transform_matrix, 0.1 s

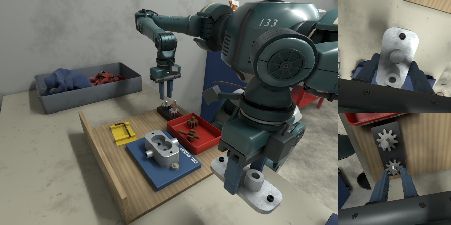R 296 -194 94, -1 0 -100, 100 1 -1, 24. L 429 278 164, 0 1 -100, -100 -1 0, 58. Base. Camera 667 398 432, -47 -72 -51, -84 54 1
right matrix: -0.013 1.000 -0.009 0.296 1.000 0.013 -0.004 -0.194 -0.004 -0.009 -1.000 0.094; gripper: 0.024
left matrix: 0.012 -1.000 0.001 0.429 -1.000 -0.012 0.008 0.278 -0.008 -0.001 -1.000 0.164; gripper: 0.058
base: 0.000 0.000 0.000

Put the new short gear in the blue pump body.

right matrix: -0.013 1.000 -0.006 0.295 1.000 0.013 -0.002 -0.194 -0.002 -0.007 -1.000 0.071
left matrix: 0.013 -1.000 0.001 0.429 -1.000 -0.013 0.008 0.278 -0.008 -0.001 -1.000 0.165; gripper: 0.048
